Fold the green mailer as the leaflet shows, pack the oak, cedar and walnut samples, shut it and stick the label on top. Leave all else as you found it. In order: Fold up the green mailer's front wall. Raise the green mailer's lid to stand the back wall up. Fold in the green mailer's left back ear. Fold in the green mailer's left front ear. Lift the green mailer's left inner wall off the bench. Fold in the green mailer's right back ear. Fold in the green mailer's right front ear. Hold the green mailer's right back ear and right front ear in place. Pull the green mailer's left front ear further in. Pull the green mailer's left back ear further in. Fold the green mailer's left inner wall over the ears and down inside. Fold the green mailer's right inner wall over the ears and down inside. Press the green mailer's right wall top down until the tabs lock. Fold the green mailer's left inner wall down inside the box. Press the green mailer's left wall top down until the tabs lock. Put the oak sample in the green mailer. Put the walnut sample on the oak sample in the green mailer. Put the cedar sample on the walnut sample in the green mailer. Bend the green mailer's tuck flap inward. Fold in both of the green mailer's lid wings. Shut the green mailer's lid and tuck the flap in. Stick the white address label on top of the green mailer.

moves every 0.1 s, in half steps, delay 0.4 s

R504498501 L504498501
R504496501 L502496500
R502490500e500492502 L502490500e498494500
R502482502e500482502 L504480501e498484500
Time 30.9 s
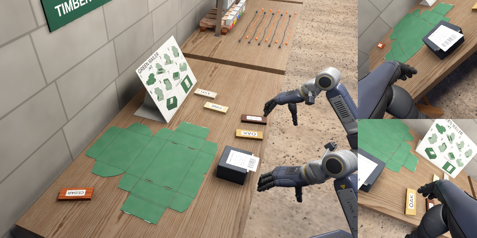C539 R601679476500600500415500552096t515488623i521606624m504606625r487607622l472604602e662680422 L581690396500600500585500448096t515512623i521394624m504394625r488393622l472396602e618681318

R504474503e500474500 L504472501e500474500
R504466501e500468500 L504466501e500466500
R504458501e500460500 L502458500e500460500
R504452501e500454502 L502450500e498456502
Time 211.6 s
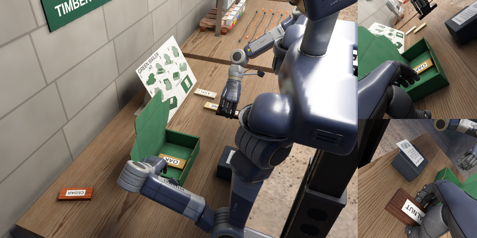C539 R555695505492600502474500404045t515514624i521576625m504574626r487573621l472570609e627598534 L483695413505598517472517406063t515492624i521415625m504414625r487414622l472412610e533685360

R402500426500506502500t497515498m501490497e365502499
R400500426500506502500e368504488
R400498426
R402498426500504502500
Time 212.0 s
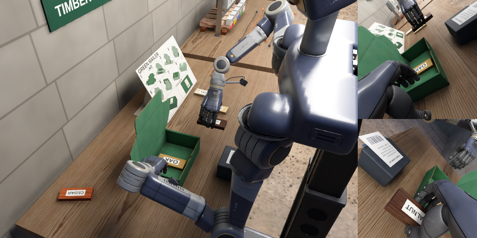C539 R533695489492600502470500405045t515514624i521576625m504574626r487573621l472570609e602600541 L483695413505598517472517406063t515492624i521415625m504414625r487414622l472412610e533685360

R404500429500506502500
R409514433502506502500
R422532441502504502500
R453554464
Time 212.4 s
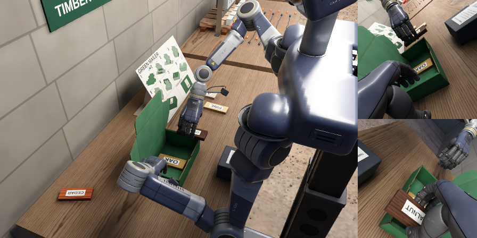C539 R512695473492600502467499406045t514514624i521575625m504574626r487573621l472570609e573600539 L483695413505598517472517406063t515492624i521415625m504414625r487414622l472412610e533685360

R485570490
R502574502t500516498
R505568505
R504550503
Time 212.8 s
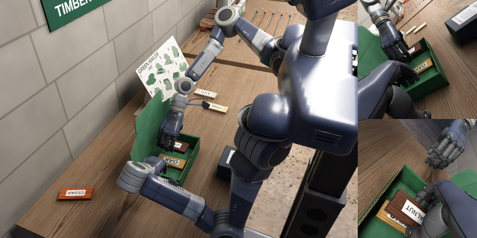C539 R493700459492600503464500407045t514514624i521575625m504574626r487574621l472570609e550602528 L483695412505598517472517406063t515492624i521415625m504414625r487414622l472412610e533685360

R502530500
R502514498500500500500
R502504498
hold
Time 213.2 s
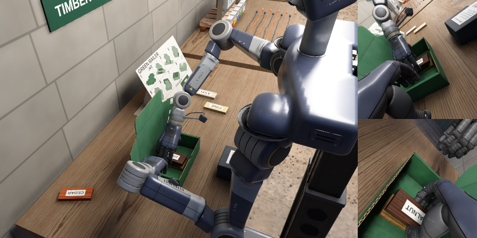C539 R492714459492600503464500407045t514514624i521575625m504574626r487573621l472570609e545614525 L483695413505598517472517406063t515492624i521415625m504414625r487414622l472412610e533685360

hold
Re506514503
Re517524511
Re521534511
Re519534509
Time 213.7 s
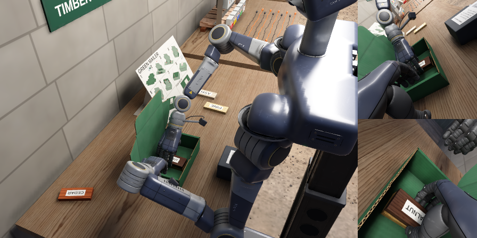C539 R492718459492600503464500407045t514514625i521575625m504574626r487573621l472570609e545618525 L483695412505598517472517406063t515492624i521415625m504414625r487414622l472412610e533685360

Rt500511499i500498500m500493498r501499500e521532509
Rt500503500i500499500m500498500r500499500
Rt500499500i500501500m500501500r500501500l500501500e510516503
Rt500498500i500502500m500502500r500502500l500503500
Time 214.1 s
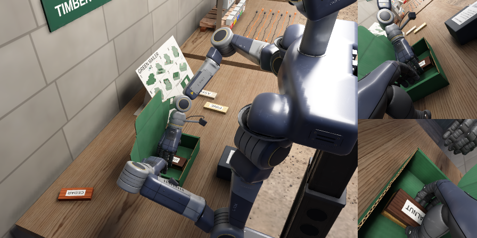C539 R492718459492600503464500407045t514514625i521575625m504574626r487573621l472570609e548622527 L483695412505598517472517406063t515492624i521415625m504414625r487414622l472412610e533685360

Rt500497500i500504500m500503500r500504500l500504500
R502498500t500496500i500505500m500505500r500506500l500506500
Rt500489499i500513500m500515499r500514500l500519499
Rt500489499i500514500m500516499r500516500l500520498
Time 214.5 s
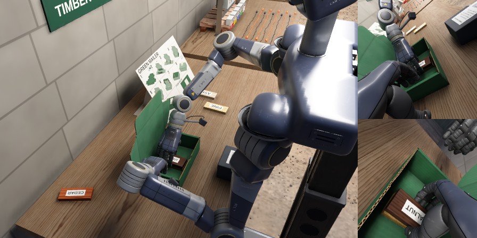C539 R492718459492600503464500407047t514513625i521576625m504574626r487574621l472571609e551627528 L483695412505598517472517406063t515492624i521415625m504414625r487414622l472412610e533685360

Rt501492500i500510500
Rt501497500m500505500
hold
hold
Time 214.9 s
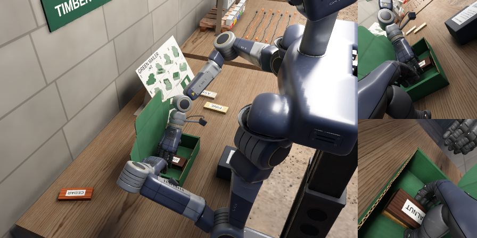C539 R492718459492600503464500407066t514505624i521586625m504585626r487585622l472586610e551627528 L483695412505598517472517406063t515492624i521415625m504414625r487414622l472412610e533685360

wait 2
R502490498
R502458498
R502426500
R504414503500502500500
R512416504498504500500
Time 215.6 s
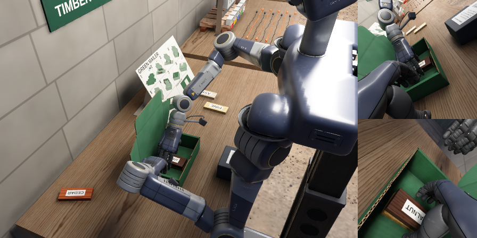C539 R492718459492600503464500407078t515500624i521593625m504594625r487593621l472595607e551627528 L483695412505598517472517406063t515492624i521415625m504414625r487414622l472412610e533685360

R530428515496510499500
R554446529492518497500e564454534
R573462540490524497500e587466540
R582474547488528496500e598470535
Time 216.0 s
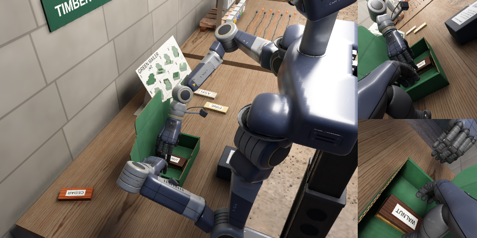C539 R492708459491600503463500407078t515500624i521593625m504594625r487593621l472595607e552617530 L483695412505598517472517406063t515492624i521415625m504414625r487414622l472412610e533685360

R586480548488530496500e607472529
R577482540490526497500
R545490521494516499500
R515496506
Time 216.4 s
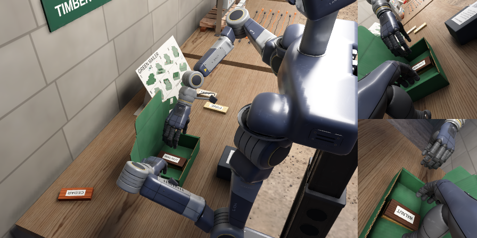C539 R503693464493600499452496412078t515500624i521593625m504594625r487593621l472595607e565605537 L483695412505598517472518406063t515492624i521415625m504414625r487414622l472412610e533685361

hold
hold
hold
hold
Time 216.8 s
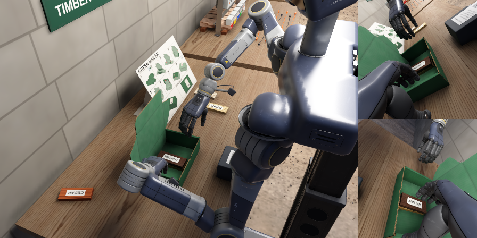C539 R518689473493600493437490423078t515500624i521593625m504594625r487593621l472595607e585600541 L484695413505598517472517406063t515492624i521415625m504414625r487414622l472412610e533685360

hold
R501498496
R499496496498500502500e504504503
R499494496495500503500e510508503
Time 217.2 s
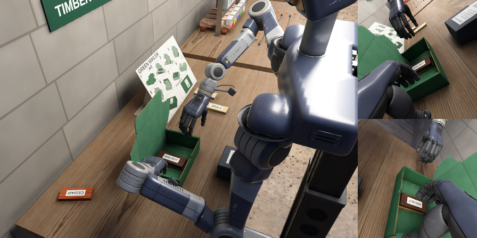C539 R517689473494600493436491423078t515500624i521593625m504594625r487593621l472595607e585600541 L483695413505598517472517406063t515492624i521415625m504414625r487414622l472412610e533685360

R498492498495500505500e514508504
R499490496493500507500e512506502
R497488495493500509500e512504502
R494486497492502511500e518508503
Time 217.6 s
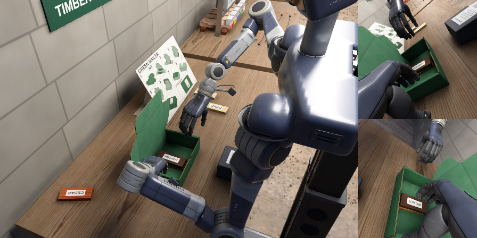C539 R517689472493599492437490423078t515500624i521593625m504594625r487593621l472595607e585600541 L483695413505598517472517406063t515492624i521415625m504414625r487414622l472412610e533685360

R492484499492504513500e522510503
R490482502492506515500e522512501
R487480508493506517500e526510502
R486480512495508517500e526514500
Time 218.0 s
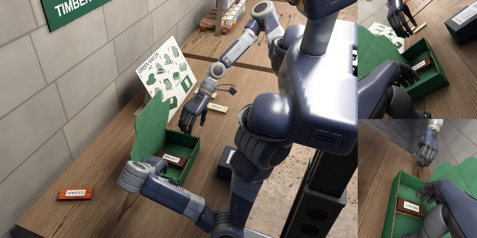C539 R516687472488599487437483424078t515500624i521593625m504594625r487593621l472595607e588601542 L483695413505598517472517406063t515492624i521415625m504414625r487414622l472412610e533685360

R483480516495512517500e530518501
R484482522497514518500e534514501
R486484528501514518500e533512499
R487486534503516517500e535516497
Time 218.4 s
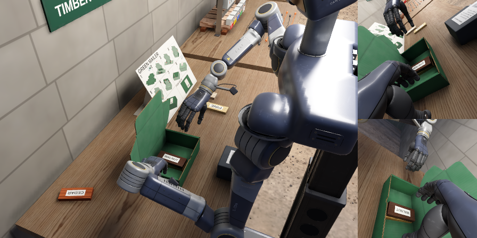C539 R514683472479596483437473427078t515500624i521593625m504594625r487593621l472595607e593603542 L483695413505598517472517406063t515492624i521415625m504414625r487414622l472412610e533685360

R488488541506518515500e539514498
R493494545506520513500e535514495
R497500548509522509500
R503504549511520506500
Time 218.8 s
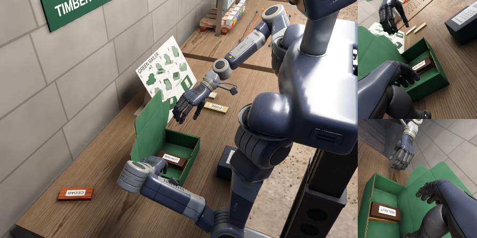C539 R509679477465592483435463434078t515500624i521593625m504594625r487593621l472595607e600606542 L483695413505598517472517406063t515492624i521415625m504414625r487414622l472412610e533685360

R511506548512518502500
R517510547512518500500e538514490 Le498502500
R522514542513516496500e540520488 Le498502502
R527518537511512492500e536518487 Le495498491
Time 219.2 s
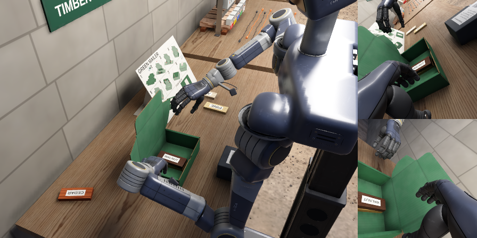C539 R506678488453588494429459443078t515500624i521593625m504594625r487593621l472595607e609609541 L483695413505598517472517406063t515492624i521415625m504414625r487414622l472412610e533685360

R532520531510508489500e532516487
R533520523508504489500e536514487
R534518513506502489500e530514486
R535516507503500490500e531514484
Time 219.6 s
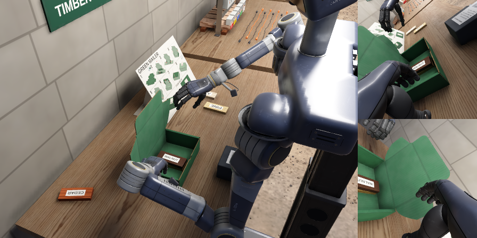C539 R509680499454588508422463450078t515500624i521593625m504594625r487593621l472595607e617613539 L483695413505598517472517406063t515492624i521415625m504414625r487414622l472412610e533685361

R536514502503496490500e529512484
R533510495501494492500e526508486
R530508490499494494500e524510486
R526506488497492495500e520508487
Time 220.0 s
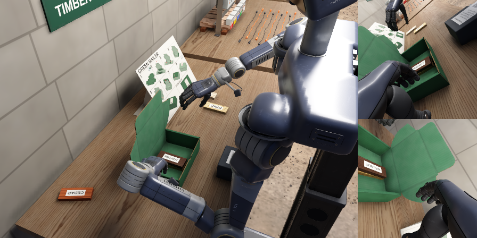C539 R516685505461591515417473452078t515500624i521593625m504594625r487593621l472595607e625616536 L483695413505598517472517406063t515492624i521415625m504414625r487414622l472412610e533685359

R524502488497490495500e522508487
R521500485496490497500
R517496484496492499500
R515496484496492501500e514506490
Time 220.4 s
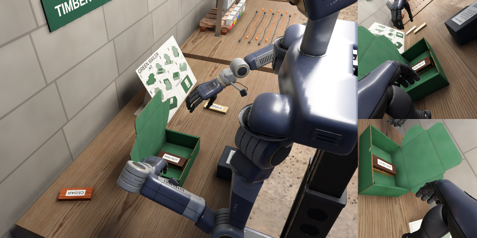C539 R524687504466593514417478449078t515500624i521593625m504594625r487593621l472595607e632618532 L483695413505598517472517406063t515492624i521415625m504414625r487414622l472412610e533685359

R510494485497492504500e511504492
R510494487498494502500e509506491
R508496489498496502500e507506493
R505496493498496502500e503504496
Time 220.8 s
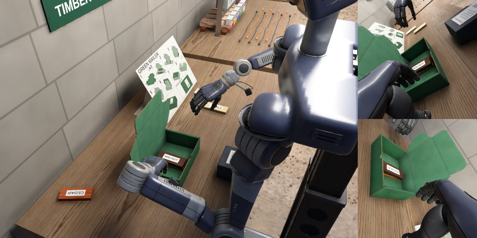C539 R528688502467594509420478444078t515500624i521593625m504594625r487593621l472595607e636620529 L483695413505598517472517406063t515492624i521415625m504414625r487414622l472412610e533685359

R503498494e504504499
hold
hold
R502498498
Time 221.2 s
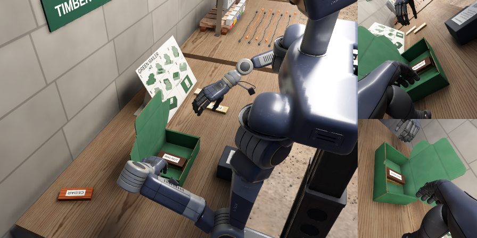C539 R530687499465594506423475441078t515500624i521593625m504594625r487593621l472595607e638621528 L483695413505598517472517406063t515492624i521415625m504414625r487414622l472412610e533685359

hold
R498502500500496498500
R481512503495480491500
R465520505493464483500e420528546
R457524505491458478500
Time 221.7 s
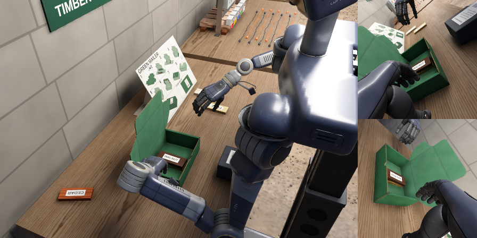C539 R530686498465593505424474440078t515500624i521593625m504594625r487593621l472595607e639622527 L483695413505598517472517406063t515492624i521415625m504414625r487414622l472412610e533685359

R455526505491458476500
R457524503491458476500
R464520500493460481500
R480512499498476490500
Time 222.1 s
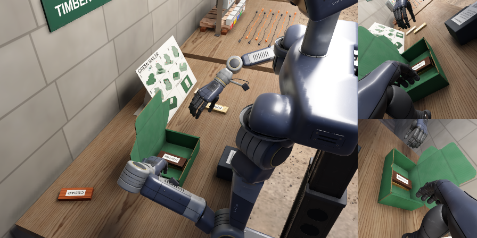C539 R527689499471596497432477430078t515500624i521593625m504594625r487593621l472595607e630626532 L484695412505598517472517406063t515492624i521415625m504414625r487414622l472412610e533685359

hold
hold
hold
R502498500500500500500
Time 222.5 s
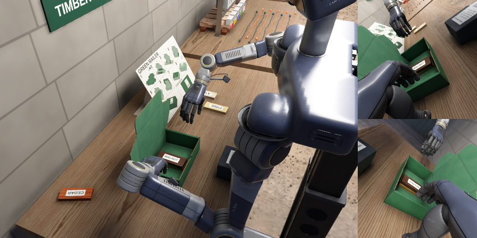C539 R517695499491598484455482412078t515500624i521593625m504594625r487593621l472595607e606630540 L483695413505598517472517406063t515492624i521415625m504414625r487414622l472412610e533685359

R502500498e496494501 L502500498 B501500500
R505500497 L505500497 B502499501
R509498493 L507500495 B504499501
R513498492500502500500 L511500494 B506498502
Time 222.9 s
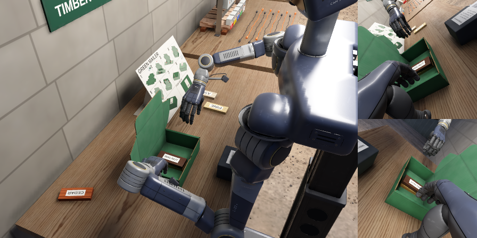C539 R517695499492599485456483412078t515500624i521593625m504594625r487593621l472595607e603631540 L484695413505598517472517406063t515492624i521415625m504414625r487414622l472412610e533685359

R515500492 L513500492500502500500 B507498502
R518500491 L513500492 B508498503
R520500489500502500500 L516498490 B510498503
R522498487 L518498489500502500500 B511497504
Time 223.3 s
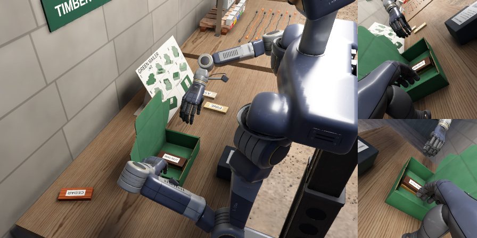C539 R517695499492598485456483412078t515500624i521593625m504594625r487593621l472595607e603630541 L483695412505598517472517406063t515492624i521415625m504414625r487414622l472412610e533685360

R524498488 L518500489 B511497504
R526500486500502500500e521492497 L520500489 B512497504
R527500484 L522500487500502500500 B513496504
R526498486500502500500 L522498487 B513496505
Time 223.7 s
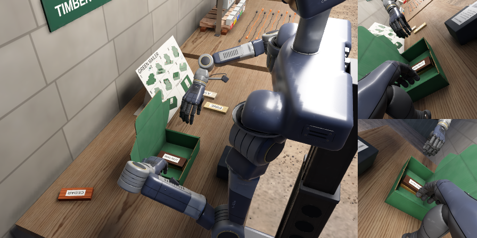C539 R517695499492599485456483412078t515500624i521593625m504594625r487593621l472595607e603630543 L483695412505598517472517406063t515492624i521415625m504414625r487414622l472412610e534686363

R526498486 L522498489e516502502 B513496505
R526498486500502500500 L522500487500502500500e516500490 B513497504
R526498486 L521500485e514498486 B513497504
R526500486 L520500487500502500500e514498486 B512497504
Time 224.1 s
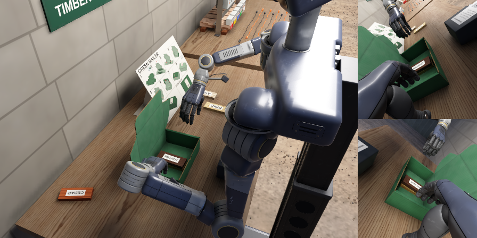C539 R517695499492598485456483412078t515500624i521593625m504594625r487593621l472595607e602629546 L483695412505598517472517406063t515492624i521415625m504414625r487414622l472412610e534687368

R524500486500502500500 L520500489e514498486 B511496504
R522498487 L520500489500502500500e512498486 B511497504
R522498489 L518498491e510498485 B510497503
R518500489 L513500492e510498487 B509498503
